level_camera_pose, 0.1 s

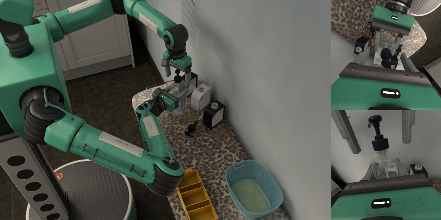R 8 965 1054, 70 0 72, 72 -1 -70, 56. L -3 901 1043, 0 100 0, -76 0 65, 92. Base. Camera 1882, -4 72 69, 100 6 0
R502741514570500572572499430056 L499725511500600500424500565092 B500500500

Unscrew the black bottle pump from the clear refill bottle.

R502741514570500572572499430050 L499725511500600500464500593092
